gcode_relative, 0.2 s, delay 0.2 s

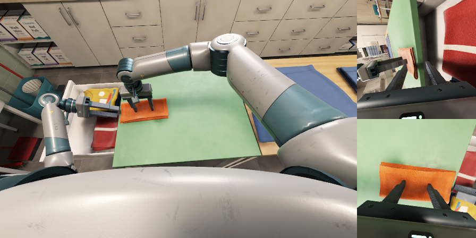R 494 184 840, 0 0 -100, -10 99 0, 75. L 477 333 833, 9 -87 -48, -5 48 -88, 64. Base. Head 0 63. Camera 118 3 1467, 45 0 -89, 0 -100 0

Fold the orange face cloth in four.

T1 G91 G1 X-0.7 Y10.4 Z-0.1
